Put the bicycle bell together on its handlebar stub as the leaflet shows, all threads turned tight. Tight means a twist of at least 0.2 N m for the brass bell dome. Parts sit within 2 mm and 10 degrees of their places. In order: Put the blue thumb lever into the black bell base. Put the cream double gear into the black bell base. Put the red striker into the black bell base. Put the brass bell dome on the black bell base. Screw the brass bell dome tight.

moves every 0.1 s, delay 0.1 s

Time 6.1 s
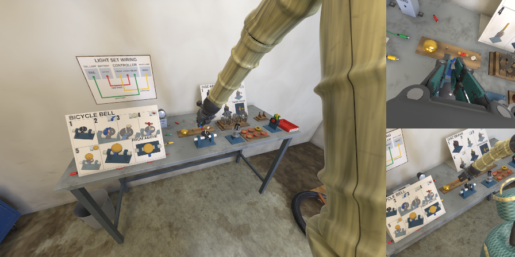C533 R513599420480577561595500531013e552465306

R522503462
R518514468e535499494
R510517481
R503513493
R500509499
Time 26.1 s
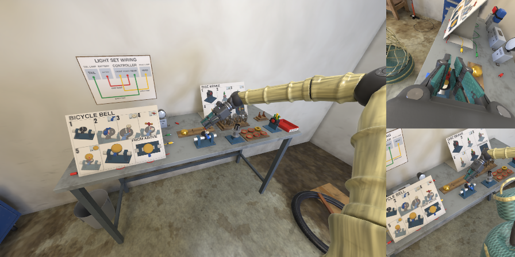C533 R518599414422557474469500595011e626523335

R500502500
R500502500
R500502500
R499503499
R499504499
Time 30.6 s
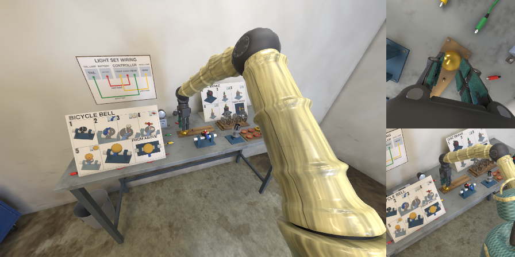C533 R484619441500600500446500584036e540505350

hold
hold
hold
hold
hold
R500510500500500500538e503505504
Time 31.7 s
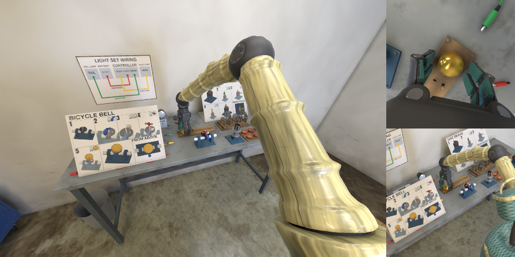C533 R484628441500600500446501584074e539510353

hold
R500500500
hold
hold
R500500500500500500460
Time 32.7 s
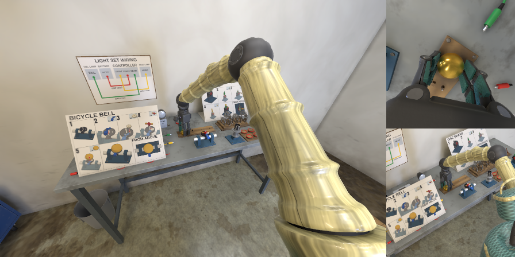C533 R484629441500600500446500584054e539510353

R501483498500499500490
R509475492501498500500
R518471486500497500500e523476485
R526469480500495500500
R530470476499493500500
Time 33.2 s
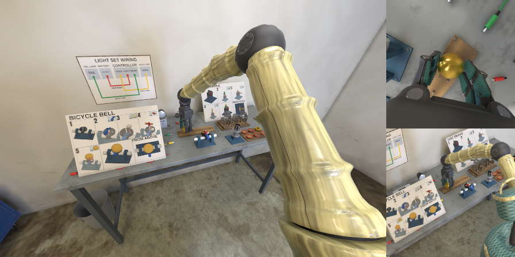C533 R490618437500600501443500582054e548499346

R532472474499493500500
R533474473499493500500
R535477473499492500500e538478475
R535480473499492500500e538481475
R533486474500493499500e534485477
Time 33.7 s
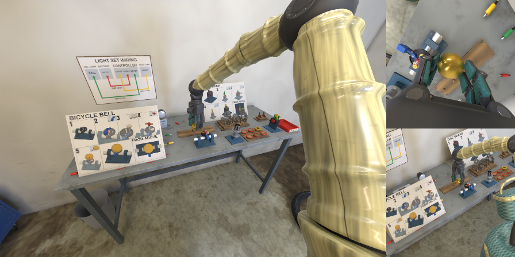C533 R510602421499600500430499572054e567485332

R529493476500494499500
R519502484499496499500
R509507493499498500500
R502507499
R500504499
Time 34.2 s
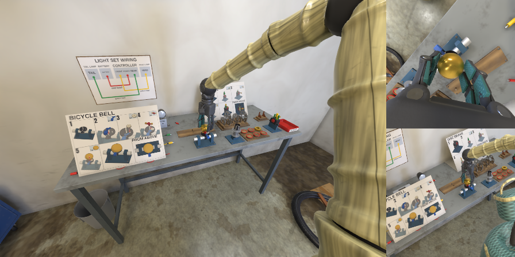C533 R519603414499600500426499567054e576483327

hold
hold
hold
R500500500
R500502501
R500504501
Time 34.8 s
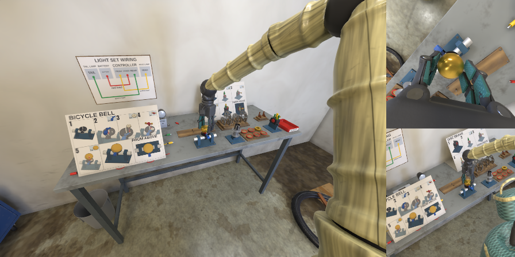C533 R519604414499600500426499567054e576483328

R500505501
R500505501
R499505501
R499505500500501499500
R500505500
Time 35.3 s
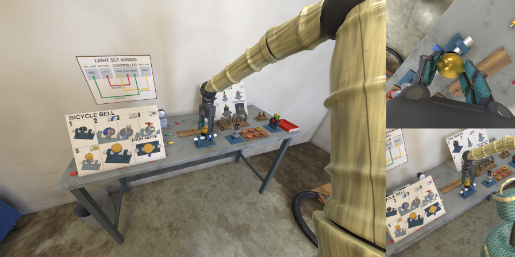C533 R519607414500600500426500568054e575484329

R500503500500500500500
R500502500
R500502500
R500503500
R500504500
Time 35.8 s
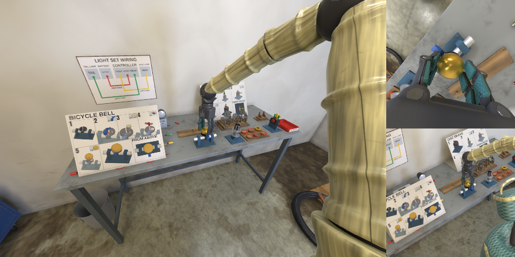C533 R519608415500600500426500568054e575484330

R500500500
hold
hold
hold
hold
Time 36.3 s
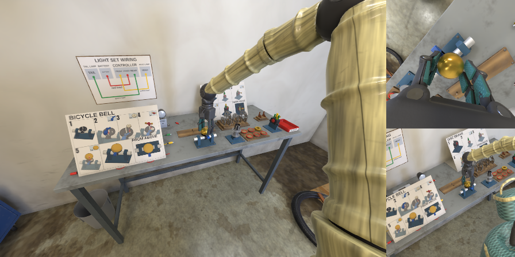C533 R519608414500600500426500568054e574484330

hold
R500500501500506500500
R500501501500514500500
R500501501500529500500
R500500501500541500500e470489492
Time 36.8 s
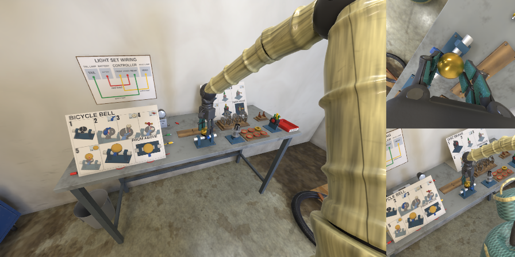C533 R519608414499600500444500583054e569482328

R500498501500530499500
R500495501
R500495501500502500500
hold
hold
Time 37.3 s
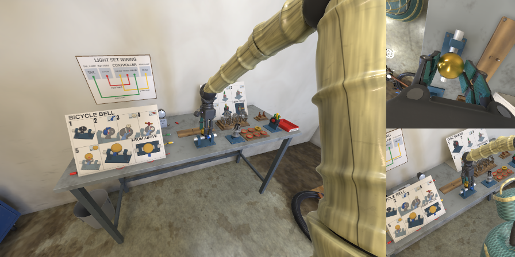C533 R519608414500600500468500595054e563480326

R500497502501506500500
R500498502501513500500
R500499502500524500500e483495496
R500499502500534500500
R501499502500540500500e468493492
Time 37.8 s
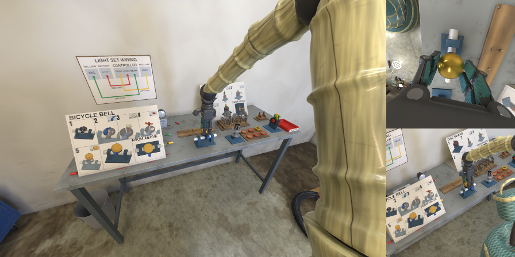C533 R519608414499600500501500600054e556478325

R501499502500543499500e466494492
R501499502500544499500
R501499502500543499500
R501499502500543500500e464499493
R501499502500543500500
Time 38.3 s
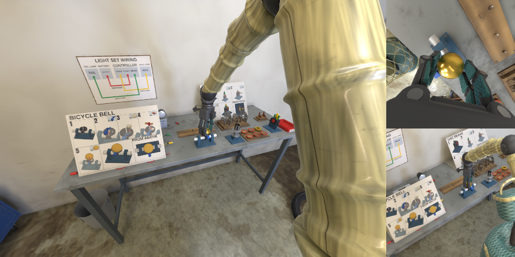C533 R519608414499600500573501568054e537476321

R502499502500543500500e465502494
R502499503500540499500
R502499503501525499500
R502499503501509499500
hold
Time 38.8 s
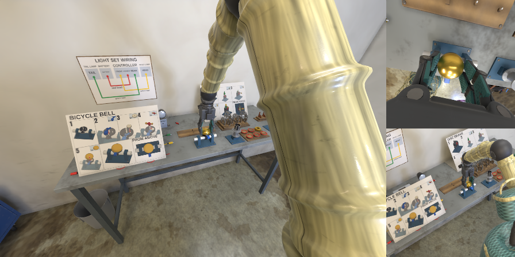C533 R519608414500600499598501521054e524477319

hold
R502499502501495500510e499500499
R501499502501488500500e497500498
R500499501501476499500
R499499500501465499500
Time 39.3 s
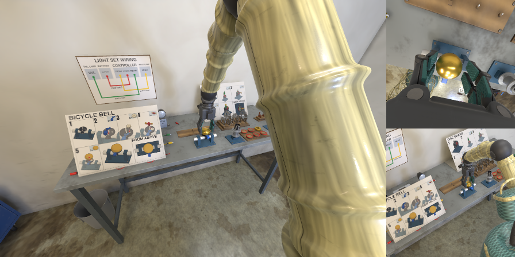C533 R519608414500600500592500540065e525477318

R500499499500455500500
R500500499500448500500e544498508
R500500500500446500500
R499499500500446500500e547503510
R499499500500446500500
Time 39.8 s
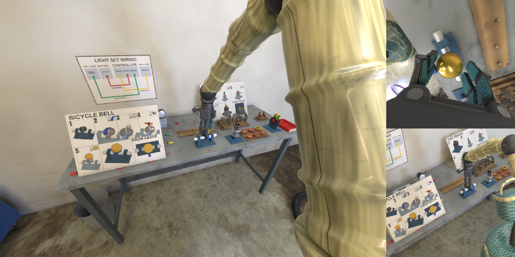C533 R519608414500600500510500599064e547476323

R500500500500445500500
R500500499500445500500e545511511
R499500499500446500500
R500500500500446500500e542515512
R499500500500446500500
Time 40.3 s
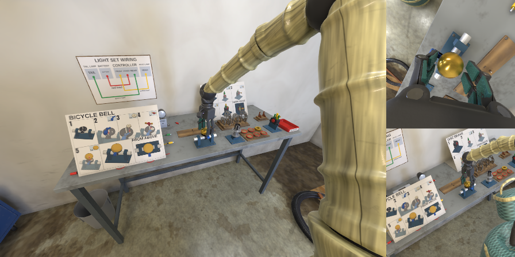C533 R519608414500600500426500567064e570482329

R499499500500446500500e539519511
R499500499500446500500
R500500500500446500500e534522511
R499500500500446500500
R499500500500446500500e529523510
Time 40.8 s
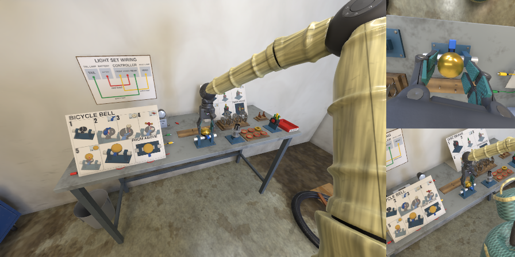C533 R519608415500600500408500460064e589494334

R499500499500446500500
R500500499500445500500e525523509
R499500500500445500500
R499500500501446500500e520523508
R499500500501446500500
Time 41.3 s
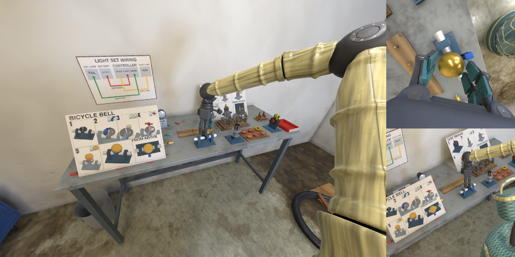C533 R519608414500600500478500403064e602506339

R500500499500445500500e516522507
R499499499500446500500
R500500500500447500500e513519506
R499500500500448500500
R499500500500448500500e511519506
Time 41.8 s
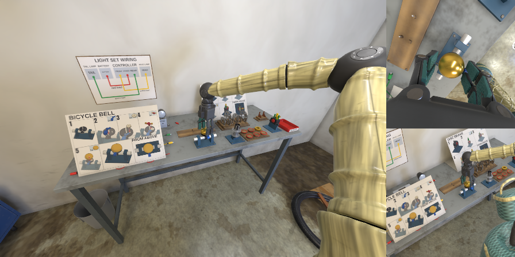C533 R519608415500600500578500438064e609516343

R499500499501449500500
R500500500501460500500
R500501499500474500500
R499501500500486500500
hold
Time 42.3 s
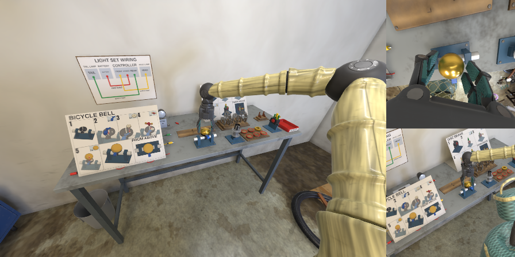C533 R519608415500600500599500488064e612522344

hold
hold
R498500498500506500486e500501500
R498501497500513500500
R499501497500524500500
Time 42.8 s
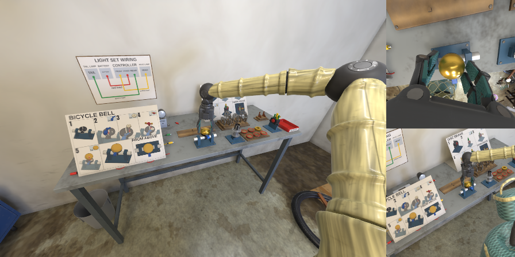C533 R519608414500600500597500474055e612522344

R497500498500535500500e494490498
R497500498499545500500
R497500498499551501494e490484496
R497500498500554500500
R498500498500554500500e488482495
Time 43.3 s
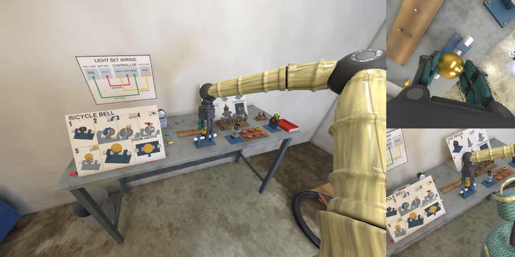C533 R519608414500600500549500413055e607514342

R498500498499554501500
R498500498499554501500e486482494
R498500498499554500500
R498500498499554500500e481479493
R498500498499553500500
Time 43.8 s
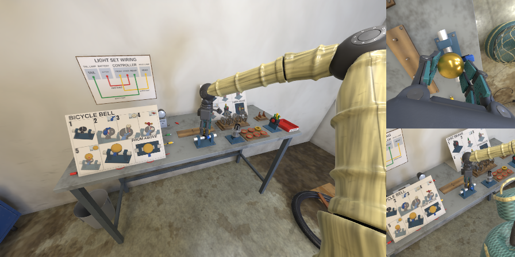C533 R519608414500600500452500412055e600503338

R498500498499554500500e478479492
R498500498499554500500
R498500498500554500500e474478491
R498500498500554500500
R498500498499554501500
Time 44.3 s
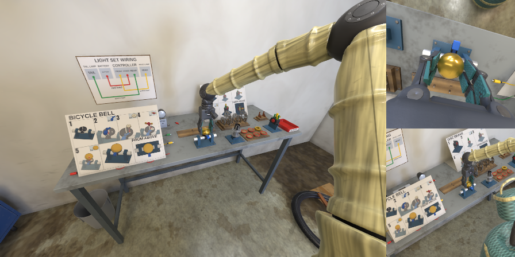C533 R519608414500600500400500494055e586491333

R498500498499554500500e467480490
R498500498500554500500
R498500498500554500500e463482489
R498500498499554500500
R499500499499554500500
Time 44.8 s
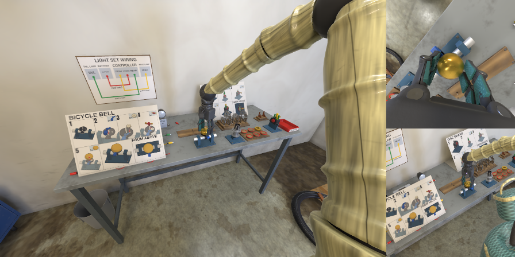C533 R519608414500600500442500582055e567481328

R499500499500554500500e457487489
R499500499500554500500
R499500499500554500500e456492490
R499500499500554499500
R499500499499553499500e454497491
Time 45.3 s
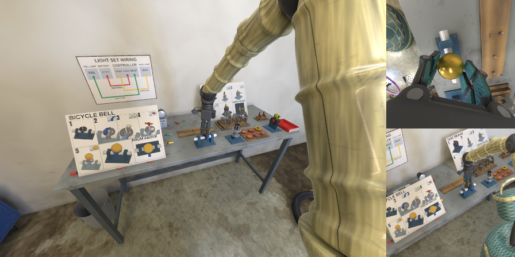C533 R519608414499600500539500592055e544476322

R500500499499553500500
R500500499500553500500
R500500499500548500500e459504492
R500500499500543500500
R500500499500534500500
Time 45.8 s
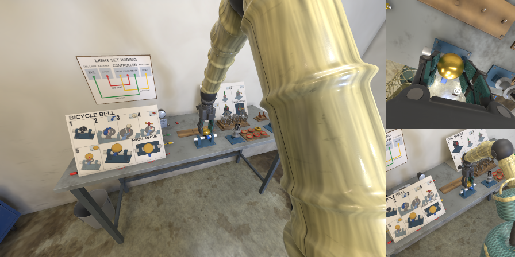C533 R518608414499600500597501523055e522477317

R500500499500518499500e477505497
hold
hold
R500499499499494500510
R500498499499487500500
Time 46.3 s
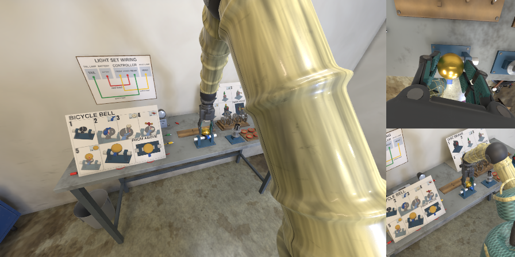C533 R519608414500600500599500511059e517478317

R500498500500476500500
R500500500500464499500
R500500500500456499500
R499500499500451500500e542496507
R500499499500448500500
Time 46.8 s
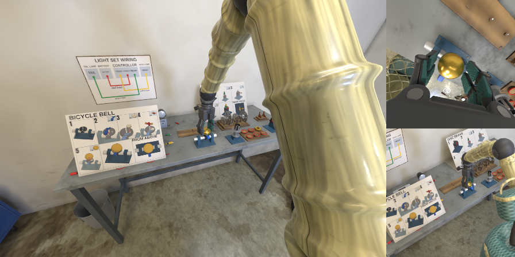C533 R518608414500600500569500572065e533476319

R500499500500447500500
R499499500500448500500e545503510
R499500500500448500500
R500500500500448500500
R500500500499448500500e543510511
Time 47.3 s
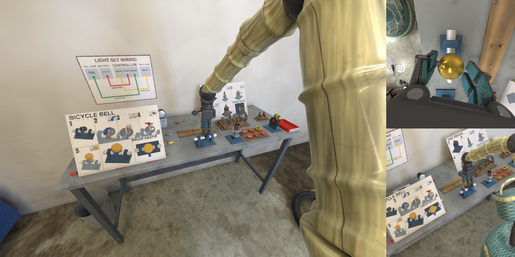C533 R518608414500600500467500594065e555478324

R499500499499448500500
R500500500500448500500e542514511
R499500500500448500500
R499499499500449500500
R499500499500448500500e536520511
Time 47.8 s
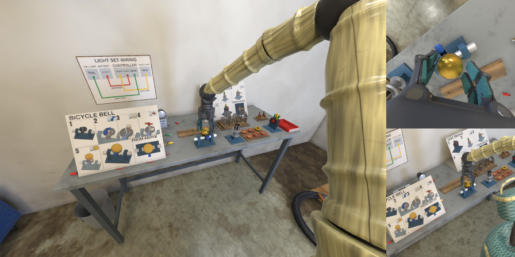C533 R518608414500600500406500533065e577485330

R499500500500448500500
R500500500500448500500
R499500500500448500500e530523510
R499500499500448500500
R500500500500448500500
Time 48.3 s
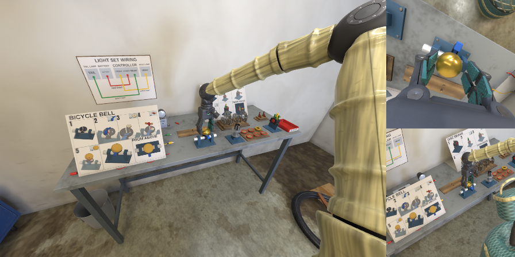C533 R518608414500600500421500438065e594497336

R500500500500448500500e523522509
R499500499500448500500
R499500499500448500500e518522508
R499500500500448500500
R500500500500448500500e515521507
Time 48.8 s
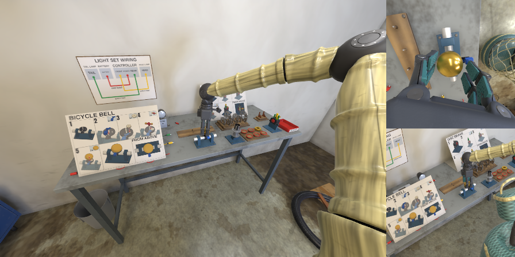C533 R518608414500600500509500400065e604509340

R499500500500448500500
R500500500501448500500e513519506
R499500500501448500500
R499500499500448500500e510518505
R499500499500450500500
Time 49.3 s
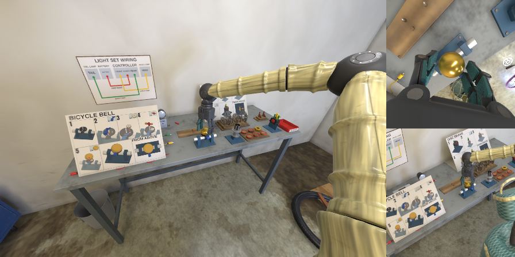C533 R518608414500600500592500462065e611519344

R500500500500462500500
R500501500500476500500
R499500500500488500500
hold
hold
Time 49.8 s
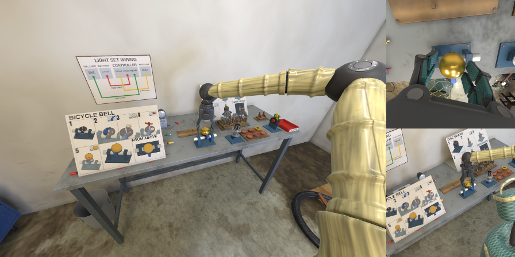C533 R518608414500600500600500493065e612522345

hold
R499501500500506500485e501501500
R500501500500513500500
R500500499500524500500
R497499499500535500500e494490498
R497500499500545500500
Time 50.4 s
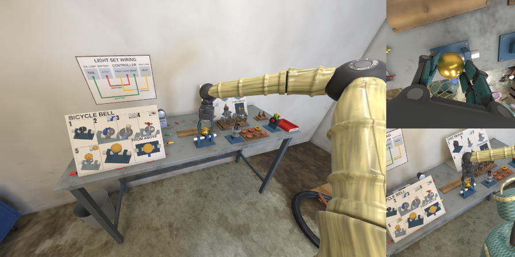C533 R519609414500600500594500466056e611520344

R498500499500551500493e491485496
R498500499500553500504
R498500499500554501500
R498500499500554501500e487482494
R498500499500554500500
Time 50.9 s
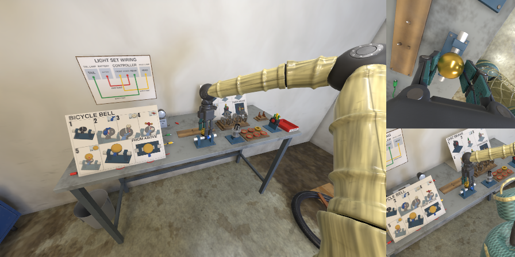C533 R519609414500600500525500403056e605510341

R498500498500554500500e484480493
R498500498499554500500
R498500498499553501500e481479493
R498500498500553500500
R498500498499554500500e477479492
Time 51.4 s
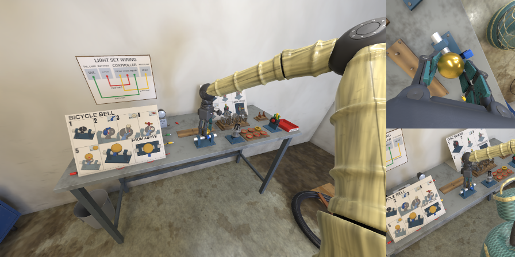C533 R519609414500600501432500427056e594498337

R498500497499554501500
R499500497499554501500e473479490
R498500497499554500500
R498500497499554500500e468480490
R498500497499554501500
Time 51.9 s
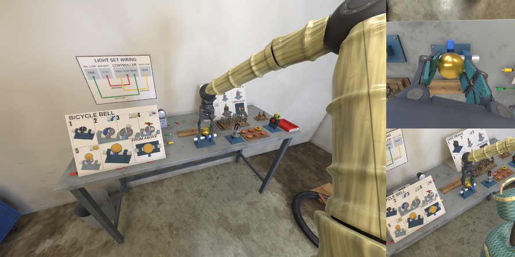C533 R519609414500600500405500530056e579487331

R498500497499554501500e465482490
R498500497500554500500
R498500498500553500500e460485489
R498500498500554500500
R498500498500554500500e457490489
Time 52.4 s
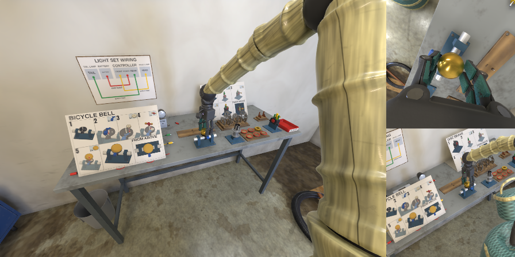C533 R519609414500600500465500593056e558479326

R498500498500554500500
R498500499500554500500
R498500499500554500500e456497491
R498500499500553500500
R499500499500554500500
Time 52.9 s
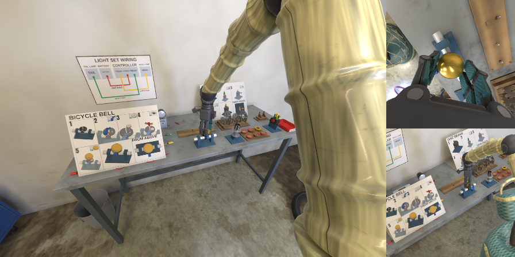C533 R519608414500600500569500573056e535476320

R499500500500554500500e455504492
R499500500500550500500
R499500500500530500500
R500500500500510500500
hold
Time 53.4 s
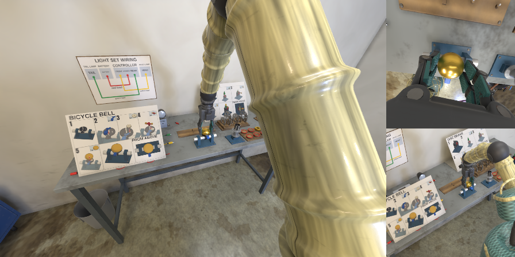C533 R519609414500600500599500513056e518478317

hold
R500499500500494500510e497501500
R500499500500487500509e496501499
R499499500500476500500
R500499500500465500500
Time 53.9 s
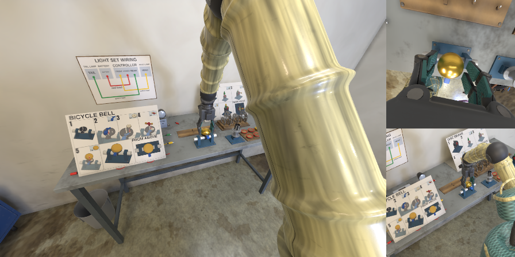C533 R519608414500600500596500526065e519478317

R501500500500456500500
R500500500500450500500e542495508
R499499500500448500500
R499499500500448500500e544499508
R499500499500448500500
